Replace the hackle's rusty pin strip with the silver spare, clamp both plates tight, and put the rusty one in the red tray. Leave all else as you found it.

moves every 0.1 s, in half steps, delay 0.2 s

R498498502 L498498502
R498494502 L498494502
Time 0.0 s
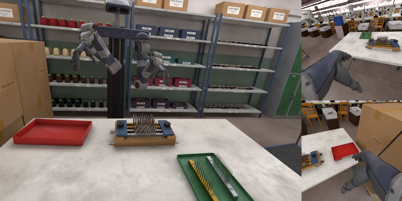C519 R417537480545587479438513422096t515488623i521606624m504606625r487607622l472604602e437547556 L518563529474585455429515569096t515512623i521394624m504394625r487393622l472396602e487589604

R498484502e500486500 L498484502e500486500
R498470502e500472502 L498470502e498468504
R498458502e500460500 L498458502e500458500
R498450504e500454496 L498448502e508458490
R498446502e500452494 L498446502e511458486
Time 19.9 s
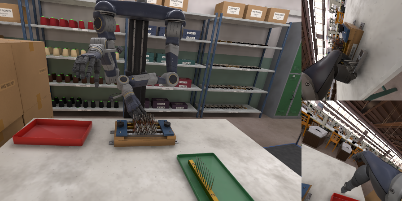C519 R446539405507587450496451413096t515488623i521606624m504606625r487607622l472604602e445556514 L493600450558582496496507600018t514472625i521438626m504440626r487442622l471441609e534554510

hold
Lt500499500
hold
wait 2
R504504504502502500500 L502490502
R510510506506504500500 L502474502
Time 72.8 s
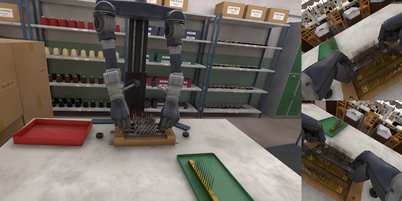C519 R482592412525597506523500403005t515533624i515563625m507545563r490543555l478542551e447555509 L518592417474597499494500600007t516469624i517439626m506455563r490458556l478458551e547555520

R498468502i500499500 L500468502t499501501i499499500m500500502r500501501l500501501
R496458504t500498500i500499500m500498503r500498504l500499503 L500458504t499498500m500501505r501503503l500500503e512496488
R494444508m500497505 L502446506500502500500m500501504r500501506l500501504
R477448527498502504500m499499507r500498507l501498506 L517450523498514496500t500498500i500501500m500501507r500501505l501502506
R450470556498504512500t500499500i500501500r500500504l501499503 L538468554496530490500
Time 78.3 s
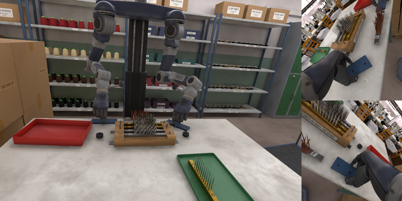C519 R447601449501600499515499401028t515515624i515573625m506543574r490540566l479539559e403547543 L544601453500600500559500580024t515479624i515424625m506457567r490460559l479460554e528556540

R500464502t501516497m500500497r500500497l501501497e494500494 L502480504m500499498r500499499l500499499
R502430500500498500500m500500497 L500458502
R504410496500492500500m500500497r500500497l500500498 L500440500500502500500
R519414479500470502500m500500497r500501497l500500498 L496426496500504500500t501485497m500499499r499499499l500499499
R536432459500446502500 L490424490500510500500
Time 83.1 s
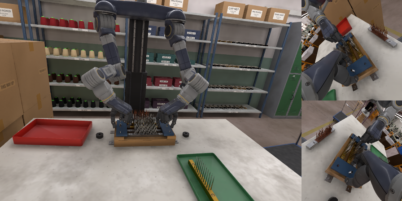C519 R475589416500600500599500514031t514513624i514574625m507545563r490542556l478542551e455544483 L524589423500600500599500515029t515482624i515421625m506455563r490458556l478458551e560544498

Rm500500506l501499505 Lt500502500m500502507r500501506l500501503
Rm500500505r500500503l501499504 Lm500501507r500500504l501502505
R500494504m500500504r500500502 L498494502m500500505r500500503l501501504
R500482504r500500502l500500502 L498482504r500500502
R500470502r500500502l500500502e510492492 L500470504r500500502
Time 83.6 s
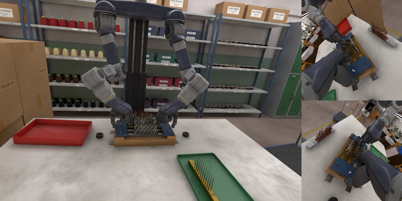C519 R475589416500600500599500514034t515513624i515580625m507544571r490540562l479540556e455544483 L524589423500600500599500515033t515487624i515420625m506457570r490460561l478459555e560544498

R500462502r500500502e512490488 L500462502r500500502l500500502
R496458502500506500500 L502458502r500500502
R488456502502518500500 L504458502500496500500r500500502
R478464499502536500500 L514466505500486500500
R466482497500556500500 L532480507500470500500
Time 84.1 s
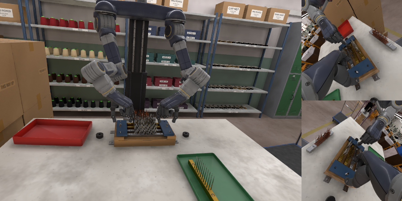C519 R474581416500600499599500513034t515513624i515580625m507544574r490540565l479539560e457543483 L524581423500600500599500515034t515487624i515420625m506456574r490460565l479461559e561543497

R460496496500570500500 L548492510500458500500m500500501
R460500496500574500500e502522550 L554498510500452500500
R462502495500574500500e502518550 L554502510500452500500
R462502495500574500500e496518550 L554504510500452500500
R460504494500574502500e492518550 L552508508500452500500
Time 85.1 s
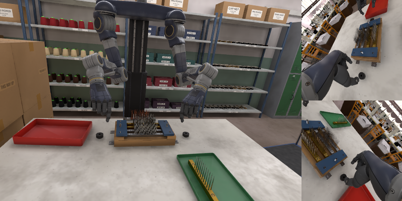C519 R455578413500600500545500411034t515513624i515580625m507544574r490540566l479539560e455552506 L547580426500600500564500577034t515487624i515420625m506456575r490460566l479461560e557552516

R488546500500520500500 L500526502500498498500
R496536502 L498518502
R498522502500502500500 L498510502
R500508502 L498504502
hold
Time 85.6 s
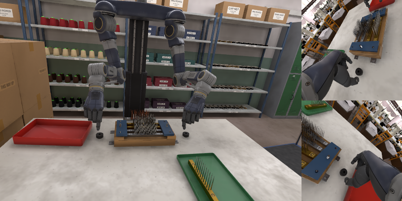C519 R450588412500600500515500401034t515513624i515580625m507544574r490540566l479539560e451554512 L549588426500600500559500581034t515487624i515420625m506456575r490460566l479461560e554554519

hold
hold
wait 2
L498496502
hold
hold
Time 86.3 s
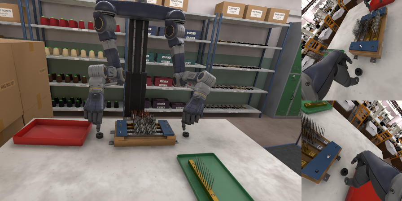C519 R450589412500600500514500401034t515513624i515580625m507544574r490540566l479539560e451554512 L549589426500600500559500580034t515487624i515420625m506456575r490460566l479461560e554554519

hold
R500510502t500502500i500498500 L500510500t500498500i501502500
R500520502t500507500i500493500m500500499r500500499l500500499 L500520500t500493500i501507500m500500498r500500499l500500499
R500528502t500502500i500498500m499500500r500500501 L498528500t500498500i500502500m500500499r500500501l501500500
R500532502t500508499i500493499m500500499r500501499l500500499 L498532502t500492499i500507499m500500499r500500499l500500499
R500530502t499500500i500501500m500500501r500500501l500500501 L498528502t500500499i500499500m500500501r500500501l501500500
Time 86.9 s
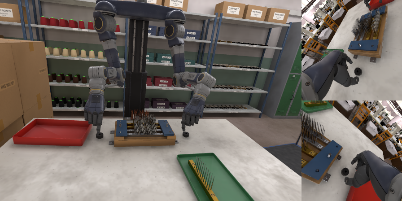C519 R450590412500600500514500401032t515514624i515579626m507544574r490540566l479539560e450555513 L549590426500600500560499580032t515486624i515421625m506456575r490460566l479461560e554554519

R500524502t500499500i500501500l500500501 L500524502t500501500
R500520502 L500520502
R500516502 L498516502
R498508502
hold
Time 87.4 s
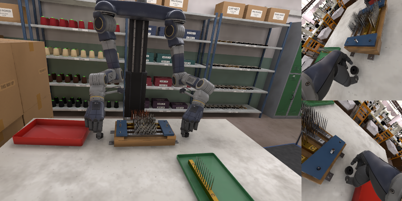C519 R451598412500600500514500401027t515518624i515576625m506544574r490540566l479539560e448555514 L549598426500600500559500580027t515482624i515424625m506456574r490460566l479461559e553554520

L500498502
hold
Rt500504500i500496500 Lt500496500i500504500
Rt500505500i500495500 Lt500495500
Ri500495500 Lt500495500i500504500
Rt500504500i500495500 Lt500496500i500504500
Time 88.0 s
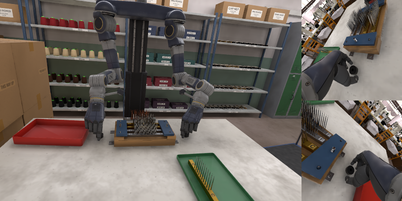C519 R451600411500600500514500401025t515519624i515574625m506544574r490540566l479539560e448555514 L549600426500600500559500580025t515481624i515426625m506456574r490460566l479461559e553554520

Rt500503500i500495500 Lt500496500i500504500
Rt500503500i500495500 Lt500496500i500504500
Rt500503500i500495500 Lt500496500i500504500
Rt500504500i500495500 Lt500496500i500504500
Rt500502500i500497499 Lt500498499i500502499r500500499
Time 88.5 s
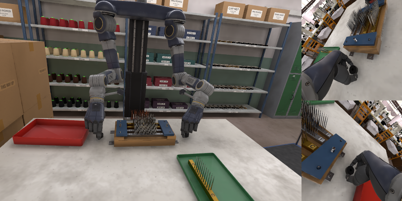C519 R451600411500600500514500401017t515524624i515567626m506544574r490540566l479539560e448555514 L549600426500600500559500580017t515475624i515431625m506456574r490460566l479461559e553554520

Rt501507499i501493498m500500498r500501498l500500498 Lt501493498i501507498m500500498r500500498l500500498
Rt501512497i502489496m500500497r500500497l501500497 Lt501488497i501511497m500500497r500500497
Rt501513497i502489497m500500497 Lt501488497i501511497m500500497r500500497l500500497
R500496502t501514497i501488497m500500497r500500497l501501497 L500496502t501488497i501511497m500500497r500500497
R500484502t501513497m500500497r500500497 L500480502m500500497r500500497l501500498
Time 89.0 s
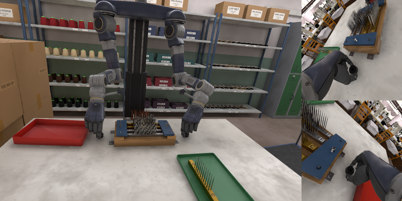C519 R451600411500600500514500401015t515525624i516565625m506544573r490540564l479539558e448555514 L549600426500600500559500580014t515474624i516433625m507456573r490460564l479461558e553554520

R500466502m500500497l500500498 L498460502m500500497r500500497l501499498
R500442502m500500497r500500497l500500498e520494489 L496432502500498502500m500500497r500500497l500500498
R504424504500498502500e529492483 L490414500500492502500e516494491
R526420507500492500500i502487496m500500497r499500497l500501498e531490481 L464420497500470500500m500500497r500499497l500500498
R548426510500486500500e531488483 L436438493500448498500
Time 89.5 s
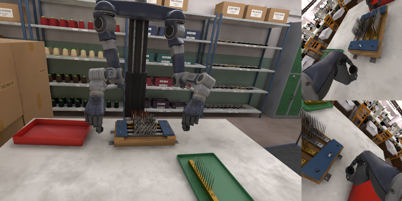C519 R451590411500600500515500401014t515526624i515565625m507544568r491540560l479540554e450555513 L549589426500600500558500581014t515473624i515433625m507456567r490460560l479460554e553554519

R566454513500482500500m500500497r500501498l500501498e524492491 L420464493500438500500m500500497l500499498
R574482513500480500500e516496499 L420486493500436500500
R568496513500480500500e512496502 L430498491500444500500m500499498r499499499l500499499
R554502510500484500500m500501499r499501499 L446502492498456500500
R534512505 L468512497498472500500
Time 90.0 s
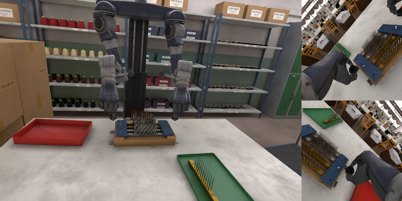C519 R465578414500600500528500404014t515526624i515565625m507544564r490541557l478541552e456553511 L533578424500600500518500598014t515473624i515433625m507456564r490459557l479459552e549555520

R512518502500496498500 L484518501500486502500r500498499l500499499
R502512504r500502499 L494512502
R498502504500500500500
hold
hold
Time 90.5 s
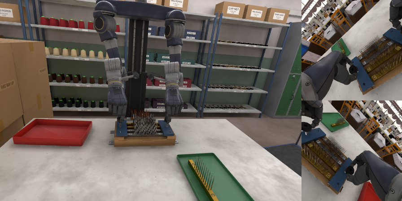C519 R473580415500600500535500406014t515526624i515565625m507545563r490542556l478541551e456553512 L525580423500600500494500600014t515473624i515433625m507455563r490457556l478458551e546555519

hold
hold
R498506500 L500504502
R500512498 L500510502
R500514498 L500512502
R498512500 L500512502
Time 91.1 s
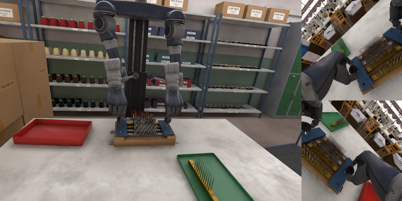C519 R473581415500600500535500406014t515526624i515565625m507545563r490543556l478541551e456553512 L525581423500600500494500600014t515473624i515433625m507455563r490457556l478458551e546555520

R498514502 L500512502
R500512502 L498512504
R500506502 L498508502
hold
hold
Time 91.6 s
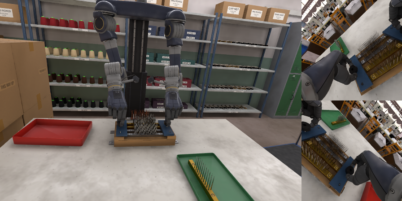C519 R473585414500600500535500406015t515525624i515565625m507545563r490543556l478541551e455553512 L525585423500600500494500600014t515473624i515433625m507455563r490457556l478458551e546556521

Rt500510498i501491498 Lt500492498i501509498
Rt500503499i500497499 Lt500497500i500503500
Rt500499500i500501500 Lt500501500i500499500
Rt500498500i500502500 Lt500502500i500498500
Rt500497500i500503500 Lt500503500i500497500
Rt500496500i500504500 Lt500504500i500496500
Rt500495500i500506500m500499505r500498504l500499502 Li500498500
Rt500497500i500505500m500500506r500499504l501498506 Lt500503500i500498500m500501505r500501502l500501501
Rm500500506r500498507 Lt500503500i500498500m500501506r500502506l501502505
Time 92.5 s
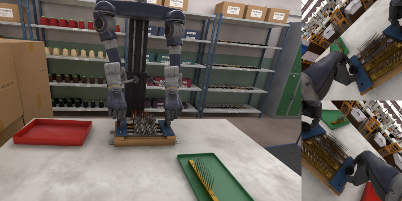C519 R472585414500600500535500406020t515522624i515569625m507545563r490543556l478541551e455553512 L525585422500600500494500600020t515477624i515429625m507455563r490457556l478458551e546556521

Ri500502500m500500506r500500504l500499502 Lm500500507r500502504l500502504
R502500500r500500503l500500502 L502498500m500500506r500503504l501502506
R516498491m500499504r500500502 L513498486i500499500m500500505r500502504
R531498481r500500502 L523498471l501500504
R531498477r500500502l500500502 L521498465l500500502
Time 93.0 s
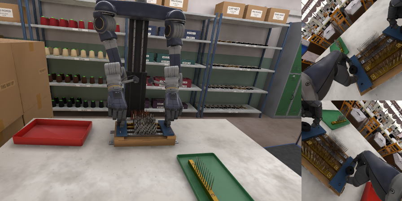C519 R473585414500600500535500406025t515519624i515574625m507544572r490541563l478539557e455553512 L525585423500600500494500600025t515481624i515426625m507456570r490459560l478460555e546556521

R523498473 L513498467r500499502
R507500468t500508500r500499501 L497498468t501493500
R491500468t498510499r500499501 L483500471t503491500
R475500475t496511499 L471498483t505490500
R463500485t493508499 L460498496t508491500
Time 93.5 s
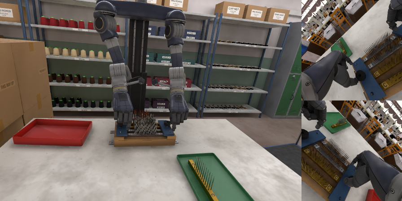C519 R479585408500600500535500406032t519512625i515575625m507543574r490541566l478539560e461550507 L530585415500600500494500600032t511487624i515425625m507456574r490460565l478461559e549553513

R458500500t491502499 L459500512t510496500
R461502516t492497500 L465502527t510502501
R473502529t494493501 L481502535t507507501
R489502536t496490502 L497502538t503510502
R507500534t500488502 L515502533t499511501
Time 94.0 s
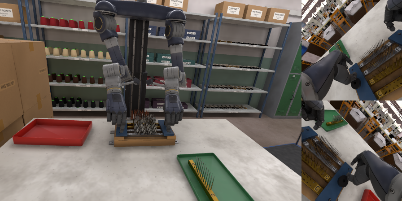C519 R473585405500600500535500406015t514530622i515575625m507543574r490540566l478539560e460550505 L523585413500600500495500600015t517470623i515425625m507456574r490460566l478461559e548553511

R521500529t503489501e495504522 L527502523t496511501
R529500517t505492501e506500512 L534502509t493508501
R534500503t508496501 L534500493t492504500
R532500489t508500501 L527500481t491500500
R525500477t508505500 L517500473t492495499
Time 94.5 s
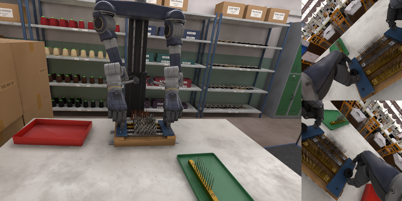C519 R474585412500600500535500406030t508514624i515575625m507543574r490540566l478539560e457552510 L525585419499600500494500600030t522485625i515425625m507456574r490460566l478461559e546555518

R509500470t506509500 L501500470t495491499
R493500470t502512499 L485498471t498489499
R479498475t498512499 L471498481t502489500
R467498485t494510499 L462498495t506490500
R458500500t492505499 L461498512t509493501
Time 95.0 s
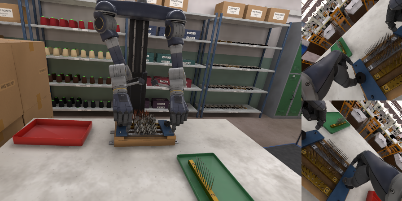C519 R479585407500600500535500406033t521511625i515575625m507543574r490540566l478539560e462549505 L529585414500600500494500600033t509488624i515425625m507456574r490460566l478461559e549553512

R459502516t490500500 L465500527t511499501
R469504529t490494501 L477502535t511506502
R485504537t493489502 L492504540t508512502
R504502538t497485503 L513504537t503515502
R519502531t501486502 L527504525t498515502
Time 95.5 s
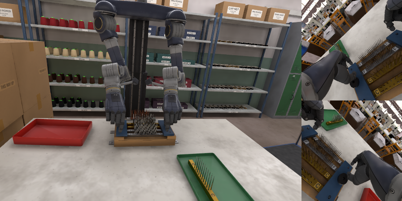C519 R472585406500600500535500406012t514532622i515575625m507543574r490540566l478539560e459551506 L522585414499600499495501600012t517468622i515425625m507456574r490460566l478461559e547554513

R531502517t504490501 L534504509t496512501
R536500503t507495501e518494501 L536502493t493507500
R529500487t506499500 L529502481t492502500
R521498477t506504500 L515500473t492497500
R507498470t505508500 L499498470t494492500
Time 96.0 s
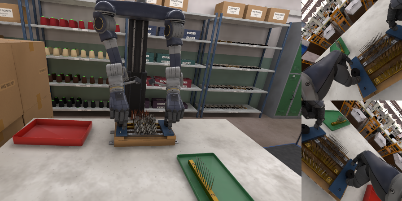C519 R476586412500600500535500406033t510511624i515575625m507543574r490540566l478539560e458552510 L527585419499600500494500600033t522489625i515425625m507456574r490460566l478461559e546555518

R493500470t502512500 L485498471t497489500e513488468
R477500475t498514500 L473498483t501487500
R465500485t494513499 L464498495t506487500
R458502498t491508499 L460500510t510490500
R457502514t489502499 L461500524t513495500
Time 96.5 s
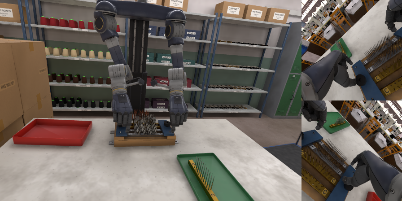C519 R479586406500600500535500406031t523513625i515575625m507543574r490540566l478539560e463549504 L529586413500600500494500600033t506489624i515425625m507456574r490460566l478461559e549553511

R467502529t490495500 L475502535t513503501
R483504537t492489501 L490504542t510510502
R502504538t497486502 L511504536t505514503
R517502533t501486502 L525504527t500515502
R517500527t504489502 L525502523t496513501
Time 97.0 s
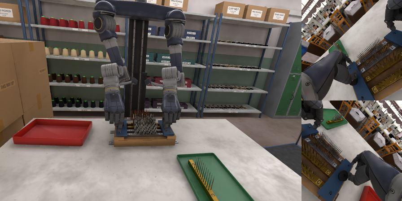C519 R471586408500600500535500406014t510530622i515575625m507543574r490540566l478539560e458551507 L521585416500600499495500600013t521469622i515425625m507456574r490460566l478461559e547554515

R511500522t507494501 L519502521t493509501
R501500514t505500501 L508500512t493503500
Rt503504500 Lt495497500
hold
Lt499496500
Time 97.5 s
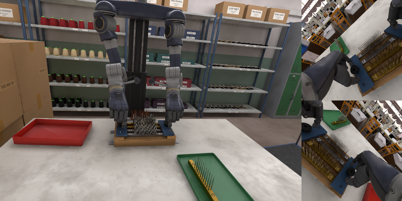C519 R474586414500600500535500406030t514514625i515575625m507543574r490540566l478539560e454553513 L526586422499600500494500600030t518486625i515425625m507456574r490460566l478461559e546556521

hold
L500498504
R502500502 L502498500
R514500491 L511500486
R527498479 L519500473
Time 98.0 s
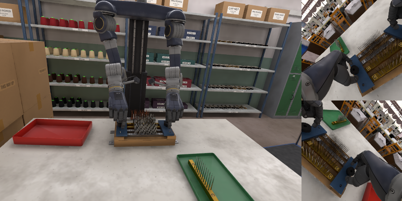C519 R474586414500600500535500406026t515518624i515575625m507543574r490540566l478539560e454553512 L526586422500600500494500600026t515482625i515425625m507456574r490460566l478461559e545556521

R525498473t500501500 L517500467
R517498471t500505500 L507500466
R501500468t499509499 L491498470t501493499
R487500469t497510499e521488477 L477498475t503491499
R471500479t495509499 L467498487t506491499
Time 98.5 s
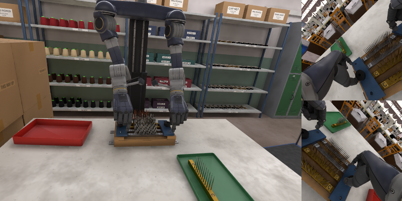C519 R479586409500600500535500406032t518512625i515575625m507543574r490540566l478539560e460551508 L530586416500600500494500600032t512487625i515425625m507456574r490460566l478461559e548554515

R460500490t492506499 L460498500t509493500
R458502506t491501499 L459500516t510498501
R463502521t492496500 L469500531t510504502
R477502533t494491501 L484502539t507509502
R493502538t497489502 L502502538t503511502
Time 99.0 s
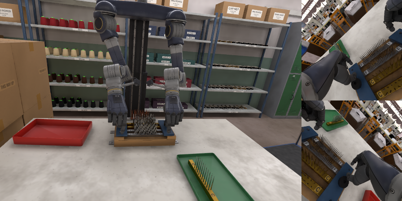C519 R473586405500600500535500406014t514530622i515575625m507543574r490540566l478539560e462550504 L523586412500600500495500600015t516470623i515425625m507456574r490460566l478461559e548553511

R511502534t501488502 L519502529t499512501
R525500525t504490502 L529502517t496509501
R532500511t506495501 L532500501t494506500
R532500497t507499501 L533500487t492502500
R527500483t506503500 L523500477t491498500
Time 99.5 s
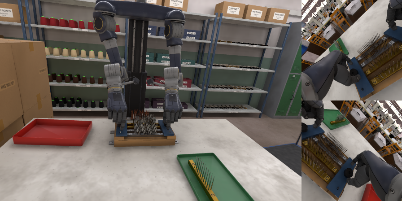C519 R474586412500600500535500406030t508514624i515575625m507543574r490540566l478539560e457553510 L525586420499600500494500600029t523485625i515425625m507456574r490460566l478461559e546555518

R517498475t505506500 L509500470t493494500
R503498470t503510499 L493500470t496490499
R487500469t500512499 L479498473t500488499
R473500479t497512499 L468498487t504488500
R462500491t493509499 L460498500t507490500e502496488
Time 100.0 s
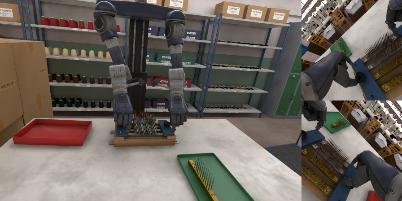C519 R479586407500600500535500406032t521513625i515575625m507543574r490540566l478539560e461550506 L529586413500600500494500600033t508488624i515425625m507456574r490460566l478461559e548554513

R458500504t491504499 L459498516t510495500
R459502518t490498500 L467500529t511501501
R473502531t491492501e485510521 L483502537t510508502
R490502540t495488502e485510527 L500504540t506513503
R509502536t499485503 L517504533t502517503
